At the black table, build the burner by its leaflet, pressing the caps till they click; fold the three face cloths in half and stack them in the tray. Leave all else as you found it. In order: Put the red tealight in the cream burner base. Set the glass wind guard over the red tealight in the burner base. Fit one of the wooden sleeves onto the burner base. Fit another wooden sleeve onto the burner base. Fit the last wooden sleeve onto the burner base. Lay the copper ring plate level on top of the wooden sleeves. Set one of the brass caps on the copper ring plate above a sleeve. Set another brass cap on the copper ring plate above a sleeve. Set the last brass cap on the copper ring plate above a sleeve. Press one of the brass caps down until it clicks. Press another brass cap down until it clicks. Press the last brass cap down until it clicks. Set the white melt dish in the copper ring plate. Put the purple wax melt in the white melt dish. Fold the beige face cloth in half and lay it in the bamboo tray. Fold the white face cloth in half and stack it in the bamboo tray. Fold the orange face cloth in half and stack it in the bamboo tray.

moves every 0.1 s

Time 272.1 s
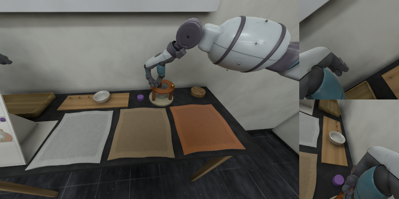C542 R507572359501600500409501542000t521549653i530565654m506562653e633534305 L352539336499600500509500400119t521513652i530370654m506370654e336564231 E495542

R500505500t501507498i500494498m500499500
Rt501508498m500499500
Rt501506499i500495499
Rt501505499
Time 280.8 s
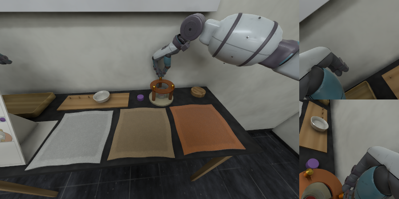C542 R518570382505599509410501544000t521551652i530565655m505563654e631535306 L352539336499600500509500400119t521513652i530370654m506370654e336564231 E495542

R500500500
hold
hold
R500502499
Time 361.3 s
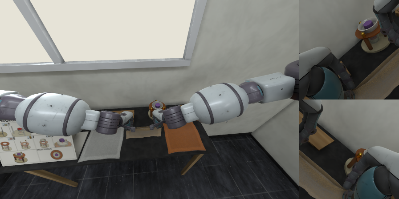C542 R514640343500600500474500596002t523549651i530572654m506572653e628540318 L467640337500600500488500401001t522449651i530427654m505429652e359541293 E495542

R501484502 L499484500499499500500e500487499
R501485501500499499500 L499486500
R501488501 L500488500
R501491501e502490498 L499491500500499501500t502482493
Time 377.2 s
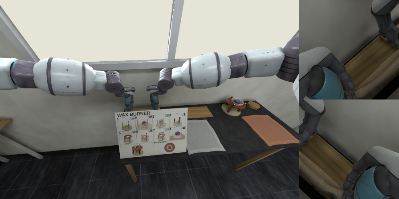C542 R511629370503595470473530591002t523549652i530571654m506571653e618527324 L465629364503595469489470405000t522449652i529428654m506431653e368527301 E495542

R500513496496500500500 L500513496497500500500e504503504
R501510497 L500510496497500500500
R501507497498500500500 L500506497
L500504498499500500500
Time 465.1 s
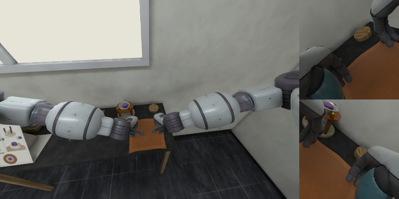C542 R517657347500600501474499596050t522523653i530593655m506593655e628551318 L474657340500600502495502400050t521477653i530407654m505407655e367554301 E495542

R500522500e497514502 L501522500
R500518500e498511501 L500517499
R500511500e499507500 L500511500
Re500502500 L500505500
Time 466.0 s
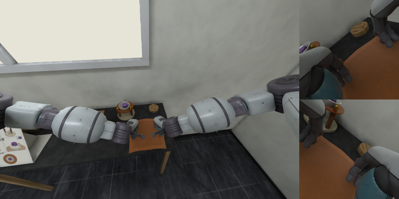C542 R517664347500600502474498596050t522523653i530593655m506593655e627556318 L474664340500600502495502400050t521477653i530407654m505407655e369560302 E495542

R500505500 L499505500
R500506500 L500507500
R500506501500499501500 L500506500
R500506500 L500506500500499501500
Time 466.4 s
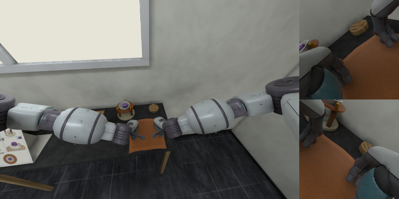C542 R517666347499600502473498596050t522523653i530593655m506593655e627557318 L473666340500600502496502400050t521477653i530407654m505407655e369561302 E495542

R500506500 L500506500
R500504500 L500504500500500500500
L500501500
hold
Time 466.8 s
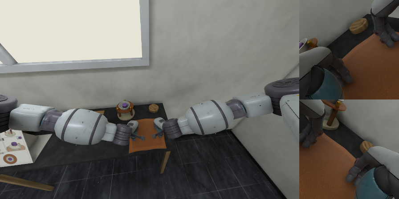C542 R517668347499600502473498596050t522523653i530593655m506593655e627559318 L473668340500600502496502400050t521477653i530407654m505407655e369563302 E495542

hold
hold
R500501500 L500501500
R500502500 L500502501
R500503500 L500503500
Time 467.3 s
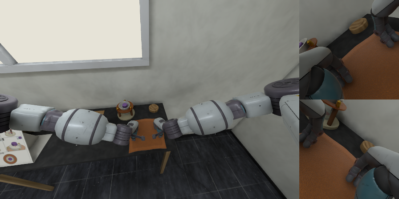C542 R517668347499600502473498596050t522523653i530593655m506593655e627559318 L473668340500600502496502400050t521477653i530407654m505407655e370563302 E495542

R500503500 L500503500
R500503500 L500503500
R500503500 L500503500
L500503500
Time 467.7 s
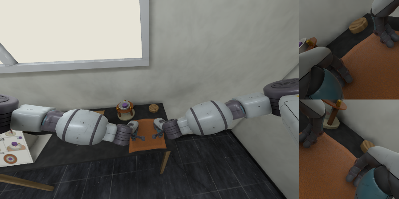C542 R517669347499600502473498596050t521523653i530593655m506593655e626560318 L474669341500600502496501400050t521477653i530407654m505407655e370563302 E495542

Rt500499500
Lt501500500m501500500
Rm500500499 L500503500
Rt500499501
hold
Li500500501
hold
Ri500499500
Rt501498500m500500501
Rt501500500i500498500m500499501 Lt501499500i500502500m500502500
Rt501502500m500500501 Lt501497500i500504499m500501500
Rt501507499i500496499m500499499 Lt501493500i500507499m500502500
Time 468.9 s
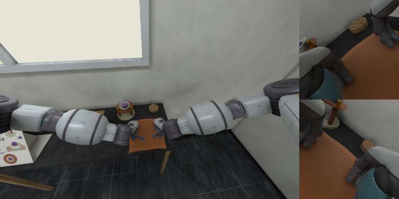C542 R517669347499600501473499596049t521524653i530592655m506593655e626559318 L474669341500600502496502400050t521477653i530408655m506407655e370563302 E495542

Rt501512498i500493499m500497499 Lt501489498i500508498m500503499
Rt501514498i500493499m500496499 Lt501487498i500508499m500504499
Rt502520496i500490498m500494499 Lt502483497i500509498m500506498
Rt502519496i500490498m500493499 Lt502485497i500509498m500506499
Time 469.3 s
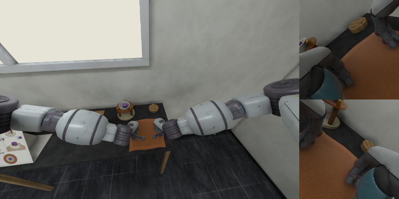C542 R517669347499600501473499596036t521532652i530585654m506590654e626560318 L474669340499600501496501400037t521469652i530416654m506410654e370564302 E495542

Ri500492499m500494499 Lt501486497i500509498m500507499
R500502500t500505499i500497500 Lt500493499i500505499
R500502500t499497502i500500501m500497500 Lt499500501i500501501m500502501
R500502500t499494503i500502501m500498501 L500503499t499505502m500501501
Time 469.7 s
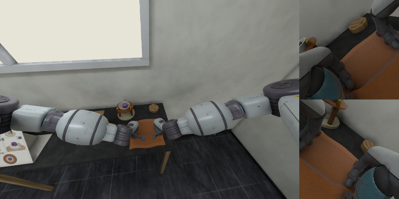C542 R517669347499600502473498596014t523547649i530577652m506585653e626560318 L474669340500600502496502400015t523455650i530424652m506417653e370564302 E495542

R500503499t499493503i500503502 Lt499506502i500498501
Lt499506502i500498501
Rm500498500 Lt499506502
Rt499495501 L500504499t499506502i500498501
Rt499493501i500504500m500499500 Lt499507502i500496501m500500501
Rt499490502i500506501m500500501 L499503499t499509502i500493501m500499501
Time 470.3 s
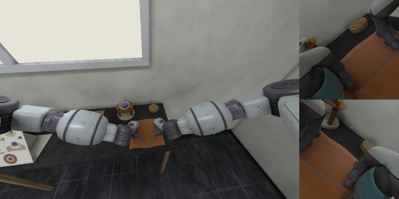C542 R517669348499600502473497596019t522542651i530578653m505584654e626560318 L474669341500600502496502400018t522458651i530423653m506417654e370564302 E495542

Rt499488502i500507501m500501500 Lt499511502i500492501m500498501
Rt499488502i500505501 Lt499511502i500493501
Rt499488502i500505501 L500503499t499512502i500494501m499497501
R501503499i500502501m500499501 Lt499510502i500496501m499499500
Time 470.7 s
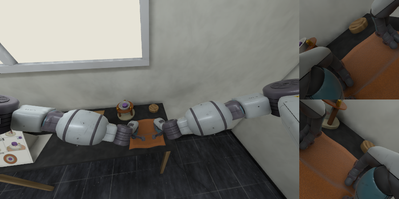C542 R517669348499600502473498596025t521538652i530583654m505584654e626560318 L474669341500600502496502400026t522463652i529417654m506416654e370564302 E495542

Rt500489503 Lt499510502m499500501
Rt500497501i500499500m501500500 Lt500507502m500499501
Rt500503500i500497499m500499499 L499503499t500500501i500501500m500501500
Rt500505499i500496499 Lt501495499i500504499m500502499
Rt501509498i500494498m500497499 Lt501489497i500508498m500504498
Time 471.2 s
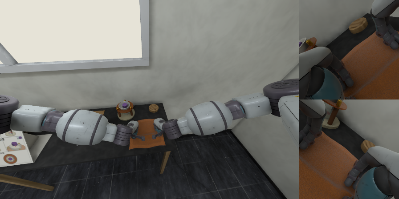C542 R517669347499600502473498596024t521538652i530581654m506584654e626560318 L474669341500600502496502400025t522462652i529418654m505417654e370564302 E495542

R500503500t501513497i500491498m500495499 Lt501485495i500510497m501506498
R500502501t502519494i500488497m500493498 L500502501t502481494i500511497m501507498
Rt502517494i500490497m500493498 L500502501i500509498
R501502500t501512496i500492498m500494499 L500502500t501491498m500505499
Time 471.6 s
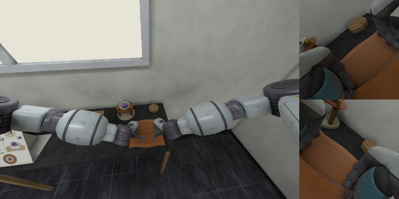C542 R517669347499600502473498596004t523551649i530572652m506577652e626560318 L474669340500600502496502400002t523447648i530428652m506423652e370564301 E495542

R501503499 L500502499t501493498i500506498m500504499
Rt501510497m500497500 L500503499t501492498i500507498m500505499
Rt501508498m500496500 Lt500494499i500506499m500504500
Rt500505499i500494499m500497500 Lt500497499i500505499m500503500
R500504500 Li500505499m500504500
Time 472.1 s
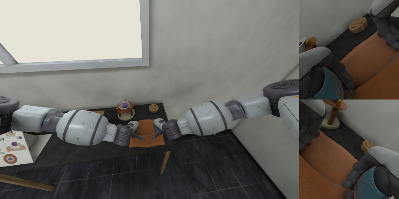C542 R517669348499600502473498596003t523551650i530572653m506576653e626560318 L474669341500600502496502400000t523447649i530428653m506425653e370564302 E495542

Lt500497500
Rt501508498i499493498m501496499 Lt500495499i500506498m500504499
R501503499t501512496i499490497m501495499 Lt501489496i500509497m500506498
Rt501514495i499489496m500494498 Lt501488496i500510497
R501504500t502515494i500487495m500494498 Lm500507498
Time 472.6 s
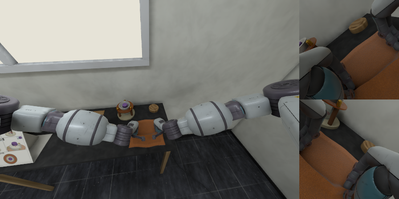C542 R517669347499600502473498596001t522551651i529572653m506573652e627560318 L474669341500600502496502400000t523446650i530429653m506426653e370564302 E495542

Lt501488495i499511496
R501503500 Lt501487495m500507498
Rt501516494 L499503499i500512496
hold
Lt501487495i500512496m501507498
Ri499486495 Lt501486494m501507497
hold
Li499512495m500507497
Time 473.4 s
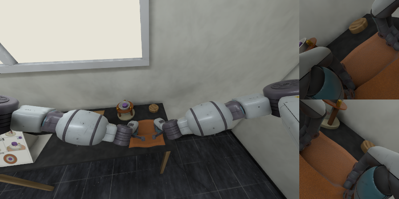C542 R517669347499600502473498596000t522552651i529572654m506571652e626560318 L474669341500600502496502400000t523446650i529430653m506428654e370564302 E495542

Rm500496499
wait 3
Rt502516494 Lt501488495i500511496
Lt500497499i500506498m500504499
L499503499t499509502i500498500m500498500
Lt499513503i500495501m500497501
Ri500485495 L499503500t498515504m500497501
Lt499512503i500495502m500497501
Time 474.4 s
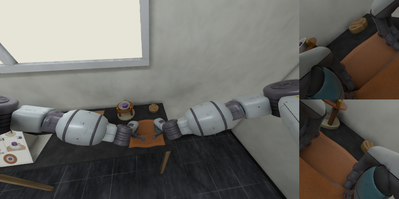C542 R517669347499600502473498596000t522552651i529572654m506571653e627560318 L474669341500600502496502400008t522454652i530427654m506426654e370564302 E495542

Lt499514502i500493502m500494501
Rt502517494 Lt499514501i500493501m500494501
Rt501517493 Lt499514502i500493501m500494501
Rm500496499 L499502499t499512501
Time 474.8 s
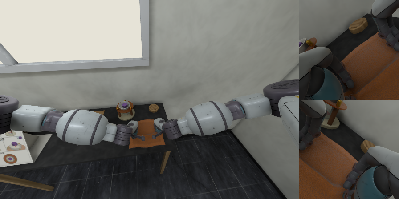C542 R517669347499600502473498596000t523551651i530572654m506570652e627560318 L474669341500600502496502400021t521462653i530421655m506421654e370564302 E495542

Rt501517493 Lt500513501i500494500m500494500
Li501494500
Rt501518493i499485494 L500503500
Lt500504500i500499499
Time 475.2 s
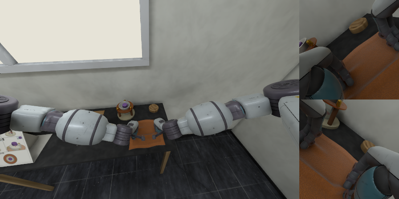C542 R517669347499600502473498596000t523551651i530572654m506570653e627560318 L474669341500600502496502400033t521469653i530415655m506416654e370564302 E495542

Lt501494500i499506499m500502500
Rt502518493 Lt501486498i499511498m500505499
Lt502478495i500515497m500508498
Lt503478494i500512497
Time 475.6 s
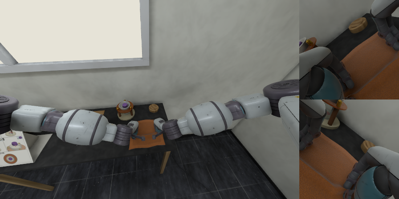C542 R517669347499600502473498596000t522552651i529572654m505570653e627560318 L474669340500600501496501400016t521459652i530425653m506420653e370564302 E495542

Lt502488496i500506498
L500502500t500504501i500496500m500498500
Lt499515503i500489502m500494501
L500502500t499518504i500487503m500493502
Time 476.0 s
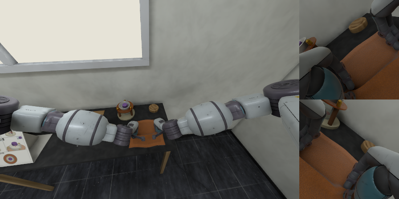C542 R517669347499600502473498596000t522552651i529572654m505570653e627560318 L474669340500600502496502400011t522454650i530426652m506421653e370564302 E495542

Lt499517504i500488503m500494502
Lt499514503i500491502m500495502
Lt499513502i500493501m500496501
Lt499513502m500497501
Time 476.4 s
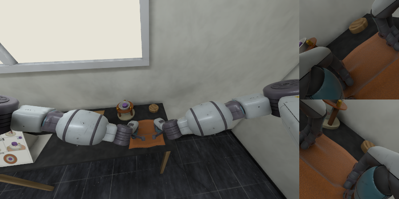C542 R517669347499600502473498596000t522552651i529572654m505570653e627560318 L474669341500600502496502400029t522465652i530415655m506416654e370564302 E495542

Lt499515502i500494501m500495501
Lt499516502i500494501m500494501
Li500495500
L499503499t500515501m500497500
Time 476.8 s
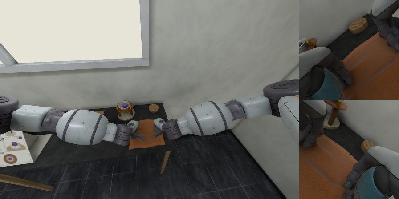C542 R517669347499600502473498596000t522552651i529572654m505570653e627560318 L474669341500600502496502400039t521470653i530410655m506411655e370564302 E495542

Lt500516501i501496500m500497500
Lt500516500i501496500m500495500
L500502499t500515500m500496500
hold
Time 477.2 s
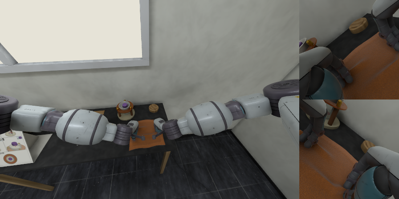C542 R517669347499600502473498596000t522552651i529572654m505570653e627560318 L474669341500600502496502400048t521476653i530407655m506408655e370564302 E495542

L500503499t500513499i500496499m500496499
Lt500509499
L500502499t500505500i499499500m500499500
Lt501492500i499506500m500503500
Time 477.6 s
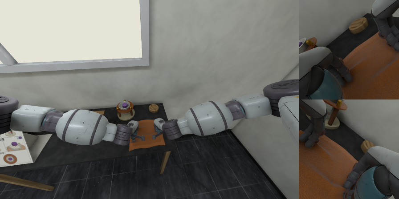C542 R517669347499600502473498596000t522552651i529572654m505570653e627560318 L474669341500600502496502400059t521484652i530404654m506405654e370564302 E495542

Lt501482499i499512499m500507499
Lt502474496i500516497m500509498
Lm500507499
Lt501490499i500505500m500505500
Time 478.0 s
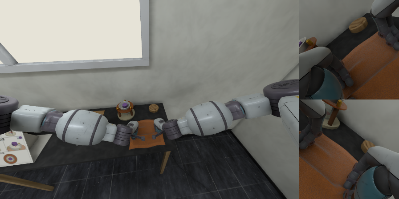C542 R517669347499600502473498596000t522552651i529572654m505570653e627560318 L474669340500600501496501400029t522465651i530418652m506412653e370564302 E495542

Lt500501501i500500501
Lt499505503i500498502m500502501
Lt499505502m500502501
Lt499505502m500502501
Li500501500m500503500
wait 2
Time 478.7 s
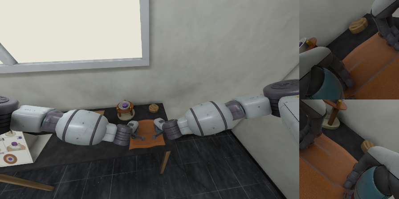C542 R517669347499600502473498596000t522552651i529572654m505570653e627560318 L474669341500600502496502400024t522463652i530420654m506418654e370564302 E495542

hold
L500499500t500504501i500499501
L500497500t500506501i500496501m500498501
L500495500t500509501i500492501m500493501
L500494500t500508500i500492500m500492500
